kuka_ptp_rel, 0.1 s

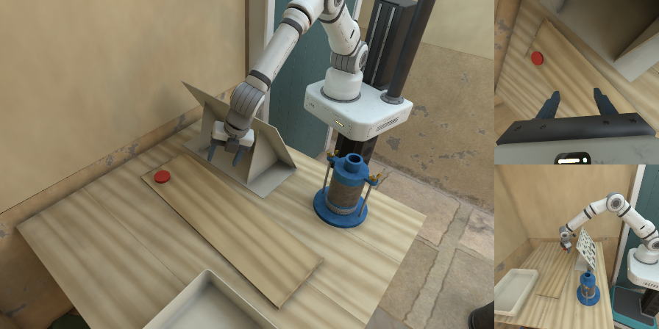R joints -18 42 82 -24 50 -26, 701 138 167, 22 -26 -94, -82 48 -32, 65. Torso joints 574. Base. Camera 1021 757 778, -41 -62 -67, -84 55 0

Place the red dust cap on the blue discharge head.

PTP_REL {A1 1.43, A2 1.87, A3 -1.62, A4 -1.82, A5 -1.05, A6 -7.85}
GRIP(71.5)
